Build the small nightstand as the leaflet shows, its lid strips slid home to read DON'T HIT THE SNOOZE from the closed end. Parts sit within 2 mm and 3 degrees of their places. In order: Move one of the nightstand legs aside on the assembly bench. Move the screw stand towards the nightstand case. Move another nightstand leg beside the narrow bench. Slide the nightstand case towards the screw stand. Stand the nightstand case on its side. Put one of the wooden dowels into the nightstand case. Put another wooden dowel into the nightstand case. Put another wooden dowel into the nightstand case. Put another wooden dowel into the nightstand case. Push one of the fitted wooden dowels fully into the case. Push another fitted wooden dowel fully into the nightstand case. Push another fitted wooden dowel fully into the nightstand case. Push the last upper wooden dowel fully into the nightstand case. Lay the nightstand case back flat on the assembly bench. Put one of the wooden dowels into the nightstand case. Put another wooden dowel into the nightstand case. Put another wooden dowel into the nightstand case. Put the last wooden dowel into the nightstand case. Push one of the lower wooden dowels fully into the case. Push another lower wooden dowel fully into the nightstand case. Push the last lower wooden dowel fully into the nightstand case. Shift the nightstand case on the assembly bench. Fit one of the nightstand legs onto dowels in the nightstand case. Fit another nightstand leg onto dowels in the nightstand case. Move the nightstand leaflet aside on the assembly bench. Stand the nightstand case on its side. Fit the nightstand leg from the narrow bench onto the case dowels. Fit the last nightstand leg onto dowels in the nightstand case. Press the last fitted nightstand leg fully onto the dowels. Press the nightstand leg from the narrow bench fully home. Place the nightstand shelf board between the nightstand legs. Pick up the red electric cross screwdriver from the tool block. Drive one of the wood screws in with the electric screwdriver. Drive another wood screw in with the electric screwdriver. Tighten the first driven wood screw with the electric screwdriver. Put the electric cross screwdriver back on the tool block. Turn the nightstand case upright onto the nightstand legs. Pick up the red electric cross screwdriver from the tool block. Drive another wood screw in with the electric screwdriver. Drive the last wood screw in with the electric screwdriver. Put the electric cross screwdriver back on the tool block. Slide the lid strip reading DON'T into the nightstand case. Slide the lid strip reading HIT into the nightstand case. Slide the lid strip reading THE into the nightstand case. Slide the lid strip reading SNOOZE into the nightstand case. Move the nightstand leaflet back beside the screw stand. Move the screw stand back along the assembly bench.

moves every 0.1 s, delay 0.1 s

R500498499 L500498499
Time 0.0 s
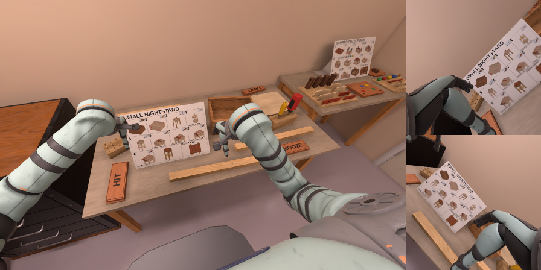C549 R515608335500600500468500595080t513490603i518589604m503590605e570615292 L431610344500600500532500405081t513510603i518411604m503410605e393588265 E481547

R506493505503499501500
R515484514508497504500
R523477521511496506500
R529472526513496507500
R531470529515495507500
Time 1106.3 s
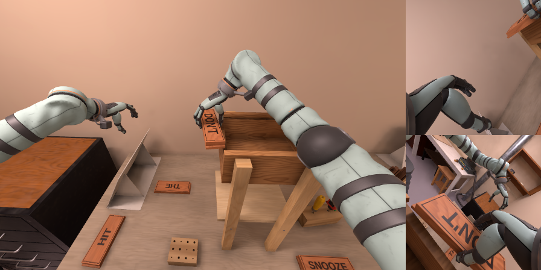C536 R505572364500600499400500491050t513505604i518568605m503569605e559552308 L433576373511594533470535411060t513497605i518424605m503425605e377560281 E504535

R504498497
R505498497
hold
hold
hold
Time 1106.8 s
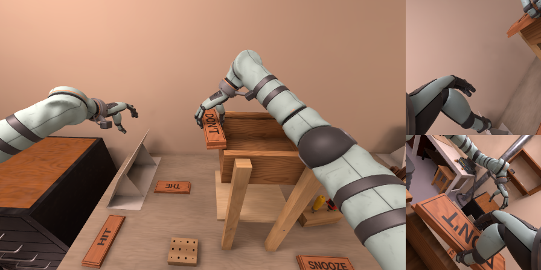C536 R505572364500600499400500491050t513505604i518568605m503569605e559552308 L433575373511594533470535411060t513497605i518424605m503425605e376560281 E504535

R501498496
R502499495
R503499495t500526497m501490498
R503499495
hold
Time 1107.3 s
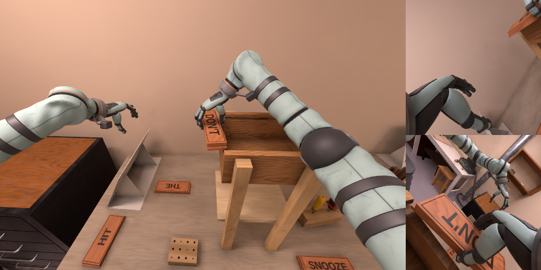C536 R506572363500600500400500491050t512505604i518568605m504569605e561553308 L433575373511594533470535411060t513497605i518424605m503425605e377560281 E504535

hold
hold
hold
Rt503526497m500490498
R501498498
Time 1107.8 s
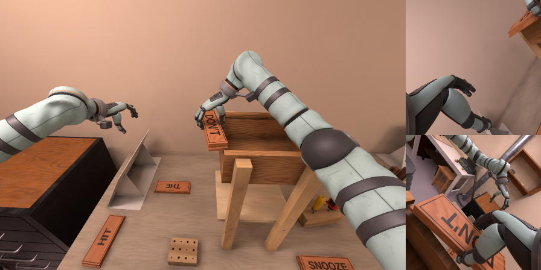C536 R506572362500600499400500491050t511505605i518568605m504569605e561553308 L433576373511594533470535411060t513497605i518424605m503425605e377560281 E504535

R501498498
hold
R501498498
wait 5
R500501497501499500500
R499505495502499499500
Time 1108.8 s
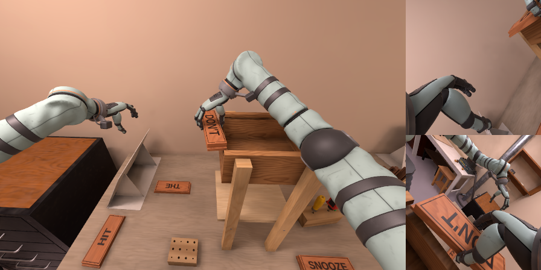C536 R505572363500600499400500491050t512505605i518568605m504568605e561553308 L433575373511594533470535411060t513497605i518424605m503425605e377560281 E504535

R499506493502500499500
R501504492501501500500
R504502493500503500500
R506500494500504500500
R506499496499505500500
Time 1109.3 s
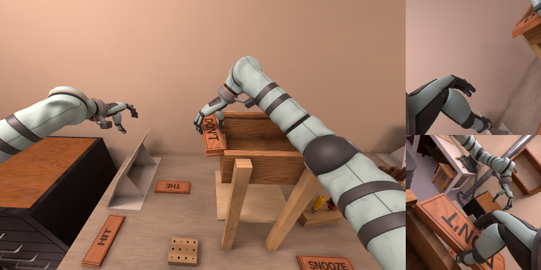C536 R505576360502600502400502492050t513505605i518568605m504568605e565558307 L433575373511594533470535411060t513497605i518424605m503425605e377560281 E504535

R505499497499505500500
R506499499500505500500
R507498499500505500500
R508498499500504500500
R509498499
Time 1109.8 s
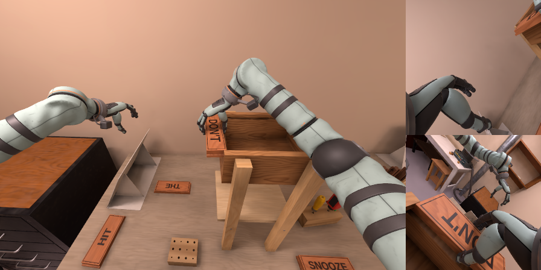C536 R508576360502600501400502503050t512505605i518568605m504568605e570559306 L433576373511594533470535411060t513497605i518424605m503425605e377560281 E504535

R507498499500501501500
hold
hold
Rt503526496i500485498
hold
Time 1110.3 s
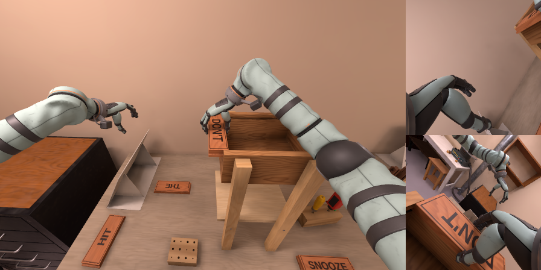C536 R510576360501600501400501504050t513505605i518568605m504568605e571560306 L433575373511594533470535411060t513497605i518424605m503425605e376560281 E504535

hold
hold
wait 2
R510498497
R519498497
R523498497
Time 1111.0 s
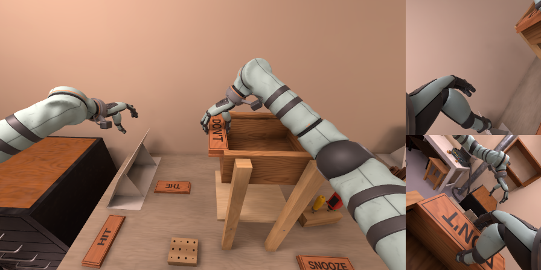C536 R512576360501600501400501504050t513506605i518568605m504569605e574560305 L433576373511594533470535411060t513497605i518424605m503425605e377560281 E504535

R524498496
R523498496
R520499497
R512499497
R505498497
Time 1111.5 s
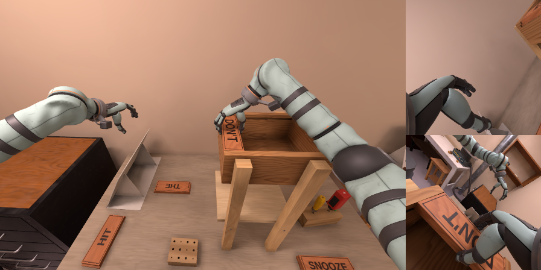C536 R522576359501600501400501504050t514506604i518569605m503569605e580561304 L433575372511594533470535411060t513497605i518424605m503425605e376560281 E504535

hold
hold
R502499497t500519498i500488498m500492498
Rt500506500i500496500m500497500
Rt500499500i500501500m500501500
Rt500499500i500501500
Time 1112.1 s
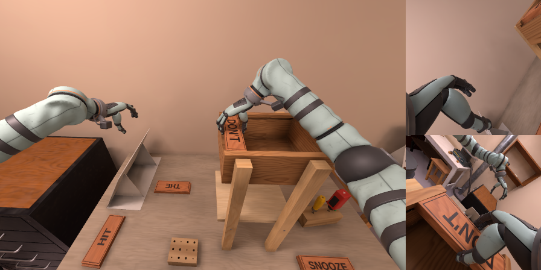C536 R523576359501600501400501504052t513505604i518570605m503570605e581561304 L433575372511594533470535411060t513497605i518424605m503425605e377560281 E504535

Rt501498500i500501500m500501500
Rt501498500i500502500m500502500
Rt500495500i500506500m500506500
Rt500492500i500511500m500511500
Rt499495500i500508500m500509500
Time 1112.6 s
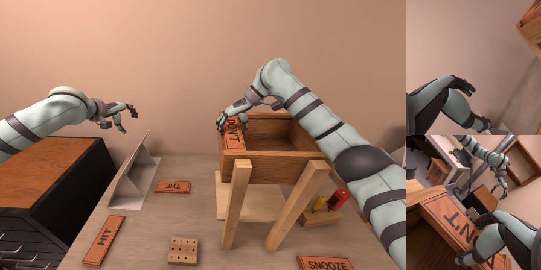C536 R523576359501600501400501504062t514501605i518575605m503575605e580561304 L433575373511594533470535411060t513497605i518424605m503425605e376560281 E504535

hold
hold
hold
R499496498500500493500
R497494498500500486500
R496493499499500483500
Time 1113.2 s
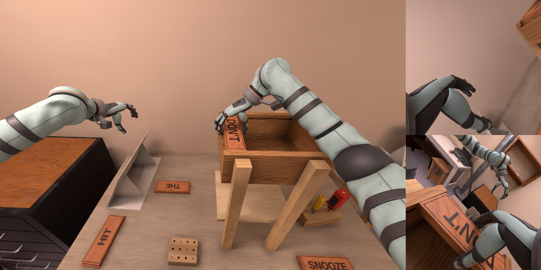C536 R523575359505600501400505504072t513497604i518581605m503582605e579559304 L433575373511594533470535411060t513497605i518424605m503425605e376560281 E504535

R496493499499500482500
R499493498500500483500
R504493498500500485500
R517495498500500490500
R529497497
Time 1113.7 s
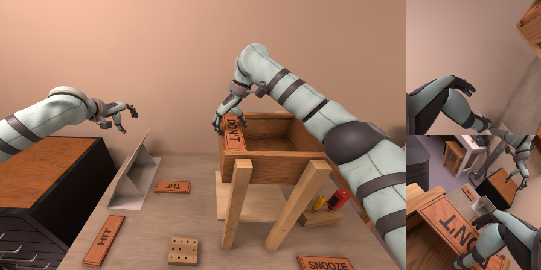C536 R524572359538593499408538504072t513497604i518581605m503582605e571547306 L433576373511594533470535411060t513497605i518424605m503425605e377560281 E504535

R535499497
R536499497m501499500
R534499497
R532499497
R532499497m500499500
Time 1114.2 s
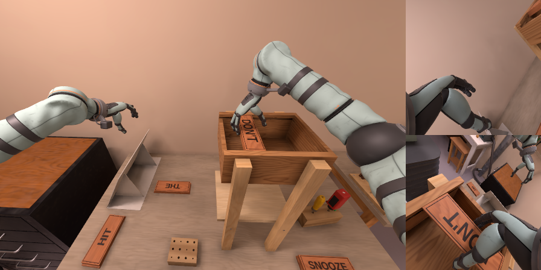C536 R540572359539592499408539504073t513497604i518582605m504582605e581548304 L433575373511594533470535411060t513497605i518424605m503425605e376560281 E504535

R533498498i500499500
R533499498
R533499497
R534499497
R534499497
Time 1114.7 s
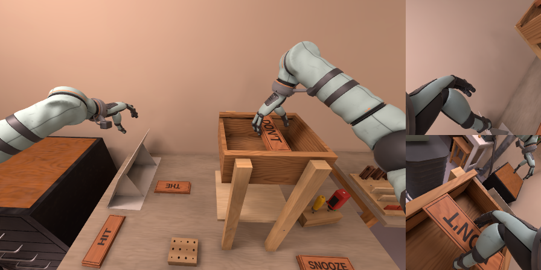C536 R559572358539592499408539504072t513497604i518582605m504582605e593548299 L433575373511594533470535411060t513497605i518424605m503425605e377560281 E504535

R533498497
R532498497
R529499497
R524499498
R517499498e503503499
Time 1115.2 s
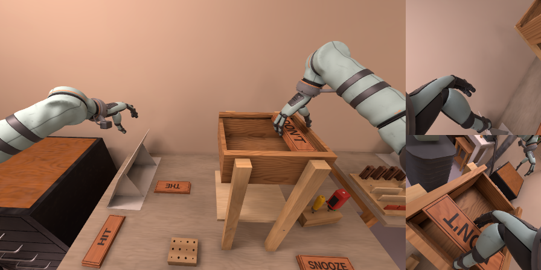C536 R574572357539592499408539504072t513497604i518582605m504582605e599548295 L433575373511594533470535411060t513497605i518424605m503425605e376560281 E504535

R510499498
R506498499
R505499499
R504499498
hold
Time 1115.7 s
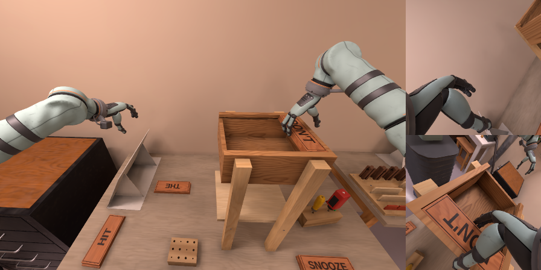C536 R580572357539592499408539504072t513497604i518582605m504582605e601549294 L433576373511594533470535411060t513497605i518424605m503425605e376560281 E504535

hold
hold
R501499499m500498500
Ri500498501
R502499499m499497500
R502499500i500497501
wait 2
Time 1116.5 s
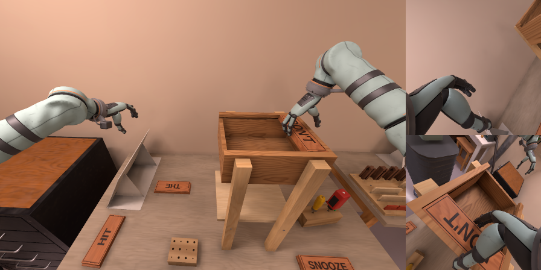C536 R580572358539592499408539504073t513497604i518582606m503582605e600549295 L433575373511594533470535411060t513497605i518424605m503425605e377560281 E504535

hold
Ri499497500m500497501
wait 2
R498496499m501497500
R494491499
R494482499
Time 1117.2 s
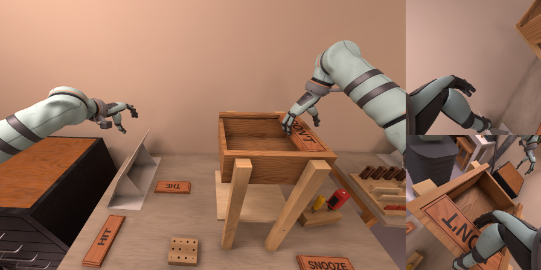C536 R579571358539592499408539504070t513497604i517580606m504580606e599548295 L433576373511594533470535411060t513497605i518424605m503425605e376560281 E504535

R496474498i500501500m500501500
R497470498i500502500m500502500
R497473498
R498483498
hold
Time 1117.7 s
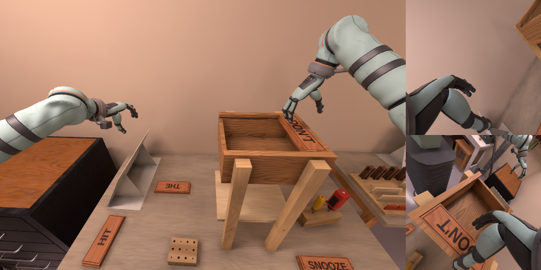C536 R577559358539592499408539504072t513497604i517582606m504581605e596539296 L433575373511594533470535411060t513497605i518424605m503425605e376560281 E504535

hold
hold
hold
hold
R499499498
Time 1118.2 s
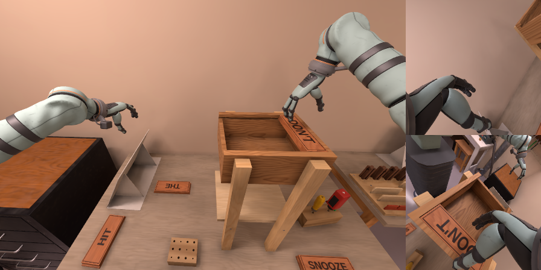C536 R577558358539592499408539504072t513497604i517582606m504581605e595538296 L433575373511594533470535411060t513497605i518424605m503425605e376560281 E504535

hold
hold
hold
B501500500
B508500502
B520500505
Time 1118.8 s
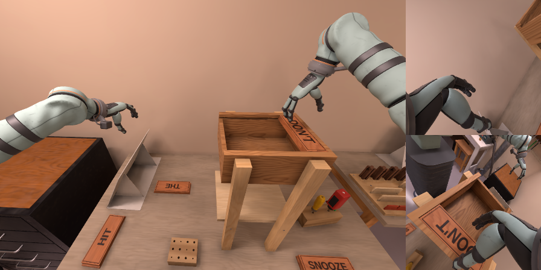C536 R577558358539592499408539504072t513497604i517582606m504581605e595539296 L433575373511594533470535411060t513497605i518424605m503425605e376560281 E504535

B529500506
B528501506
B517501504
hold
hold
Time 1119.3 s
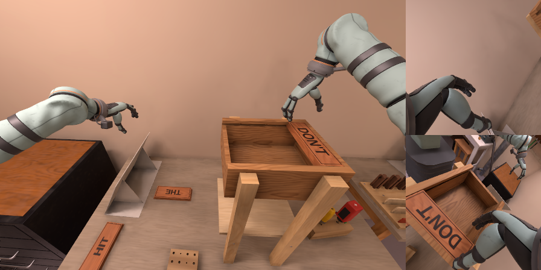C537 R577560357539592498408539503072t513497604i517582606m504581605e596538291 L433577372511594531470533411060t513497605i518424605m503425605e376560276 E504535

hold
hold
hold
hold
hold
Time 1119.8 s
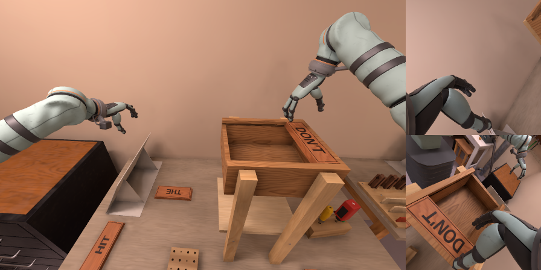C536 R577557358539592500408539504072t513497604i517582606m504581605e595539299 L433574373511594534470535411060t513497605i518424605m503425605e376560285 E504535

hold
hold
R501496492 L501495492
R500497493 L501496494t500502500i500498499m501499500
Lt500510499i500488497m501492499
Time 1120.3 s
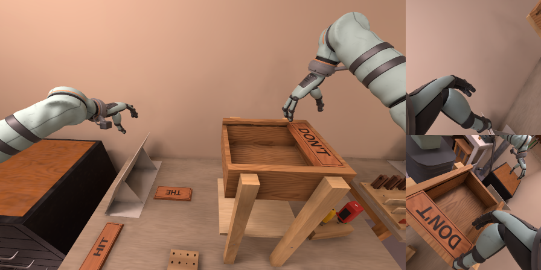C536 R577558357539592499408539504072t513497604i517582606m504581605e596538295 L433576372511594533470535411060t513497605i518424605m503425605e376560280 E504535

Lt498523494i500476491m500480495
Lt499528488i500471487m500474491
Lt499523487i500478487m500475489
Lt500513490m500483490
Lt501506494m500491494
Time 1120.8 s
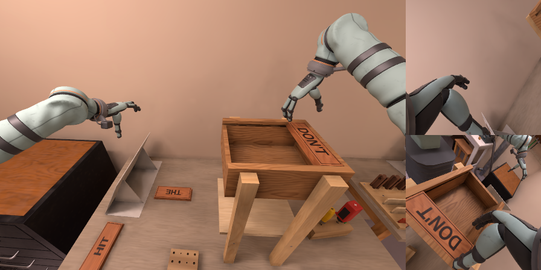C536 R577559358539592499408539504072t513497604i517582606m504581605e595539296 L433576373511594533470534411081t512525596i518394593m503398597e377560281 E504535

R501498496 Lt501502497
hold
E510504
E535516
E568533
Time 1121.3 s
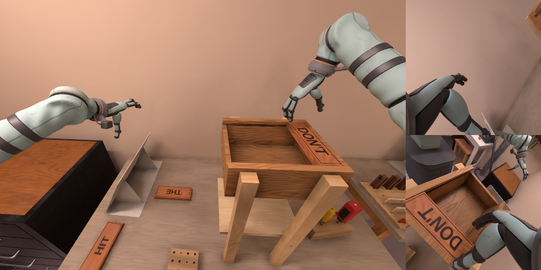C536 R578558357539592499408539505072t513497604i517582606m504581605e596539296 L434575374511594533469535411081t513531589i518390589m503390591e377560283 E504535

E600548
E620558
E624559
E611553
E582539
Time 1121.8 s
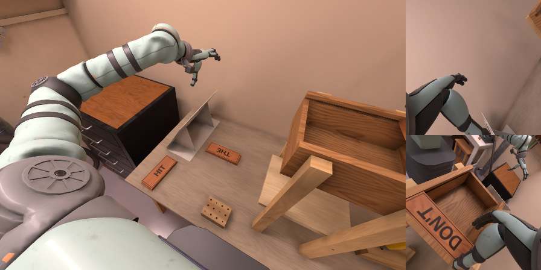C550 R631553305534592480422539548072t513497604i517582606m504581605e616533242 L513570388525594523430535438081t513531589i518390589m503390591e418555336 E533549

hold
hold
hold
hold
hold
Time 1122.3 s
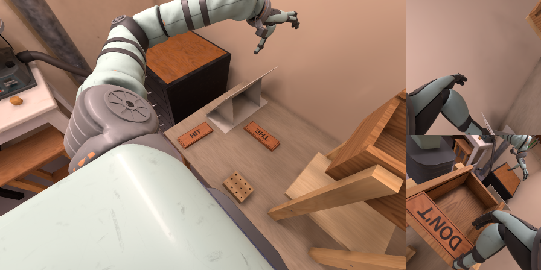C558 R646551266527592471439539568072t513497604i517582606m504581605e615531210 L557568380531594515415535460081t513531589i518390589m503390591e452552356 E549557

hold
hold
L492511499499495500500t500496504i500504504m500504504
L485525499498489501500t500491508i500510508m500510508
L479533499497485501500t500494506i500501501m500501500
L477538498496484501500t500495503i500503502m500501500
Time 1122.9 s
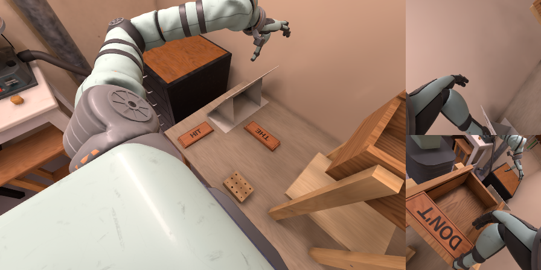C558 R646551266527592471439539568072t513497604i517582606m504581605e615531210 L552575380529594516420533450081t512526595i518396594m503395596e449554356 E549557

L476540498496483501500t500501499i500504503m500505503
L476540499496483501500t500501499i500504503m500504503
L476539499496483501500t500499501i500504504m500504504
L477539499496483501500t500497502i500503502m500502502
L477540499497483501500i500502501m500500501
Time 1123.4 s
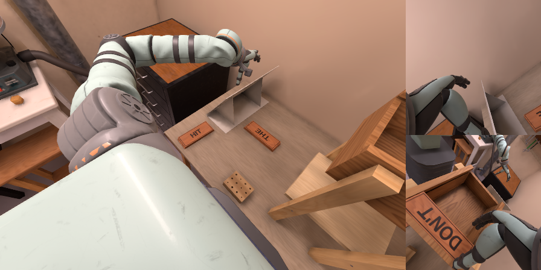C558 R646551266527592471439539568072t513497604i517582606m504581605e615531210 L540598380522596517440527425081t512523596i518399598m503398598e441561353 E549557

L476540498497483501500t500494503i500506502m500503501
L476540498496483501500t501500500i501500500m500501501
L477539499496482502500t500499500i500501501m500502501
L477539499496482502500t500502499i500498499m500499500
L476540499496483501500t500501500
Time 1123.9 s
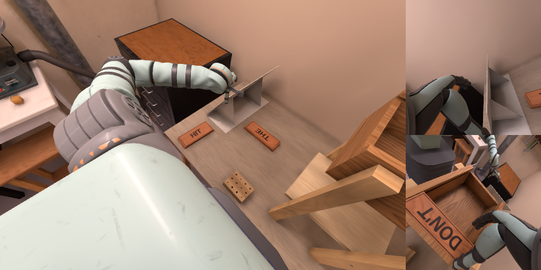C558 R646551266527592471439539568072t513497604i517582606m504581605e615531210 L525623380514598516471519406081t513520598i518402599m503401600e438576347 E549557

L476540499497483501500
L476539499497483501500e501521490
L477539499496483501500e502519490
L477539499496483501500m500501500e503521489
L476539499497483502500e503521488
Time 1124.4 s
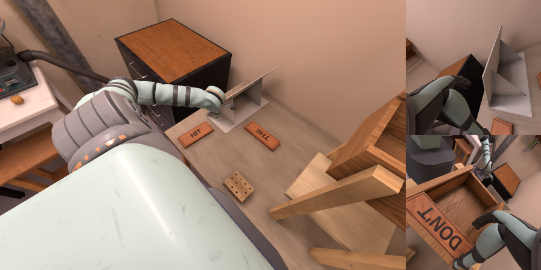C558 R646551266527592471439539568072t513497604i517582606m504581605e615531210 L512646380508599512502512401081t513521598i518401598m503400600e437587341 E549557

L476540499497483502500
L476539499496483501500
L477539499496483501500
L477539500497483501500
L476539500497483501500e510515491
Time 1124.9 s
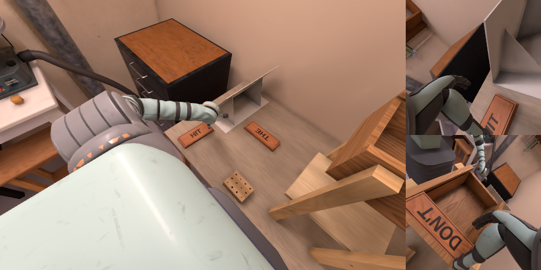C558 R646551266527592471439539568072t513497604i517582606m504581605e615531210 L499669380503600507534505406081t513521598i518401598m503401599e440598334 E549557

L476539499496483501500
L478537499496484501500
L481531499497487501500
L485523499498490500500
L492511499499494500500
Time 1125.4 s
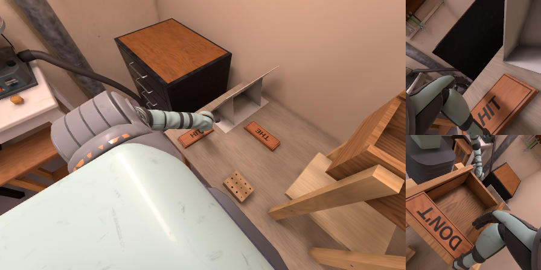C558 R646551266527592471439539568072t513497604i517582606m504581605e615531210 L489687380500600501556500417081t513521598i518401598m503401599e445604330 E549557

hold
hold
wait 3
L501498500
hold
L500498499
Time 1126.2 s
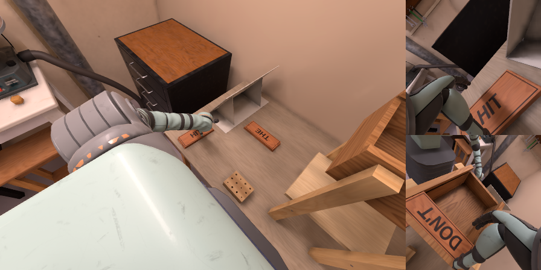C558 R646551266527592471439539568072t513497604i517582606m504581605e615531210 L488689380500600500559500419081t513521598i518401598m503401599e446605329 E549557

hold
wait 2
L499499498
L499499497
hold
L500498499
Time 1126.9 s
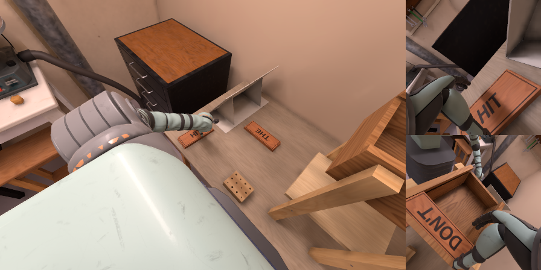C558 R646551266527592471439539568072t513497604i517582606m504581605e615531210 L488689380500600500559500419081t513521598i518401598m503401599e446606329 E549557

hold
L500498499
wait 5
L500511500
L500524501
L499524501
L499519500
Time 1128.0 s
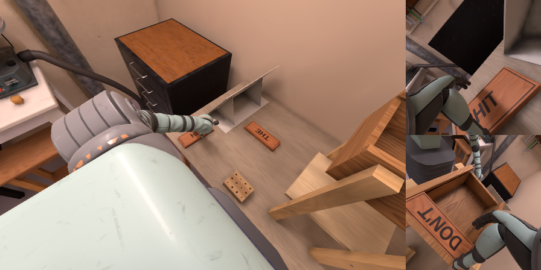C558 R646551266527592471439539568072t513497604i517582606m504581605e615531210 L488694380500600500559500420081t513521598i518401598m503401599e450607328 E549557

L499515499
L500510499
L500504499
hold
hold
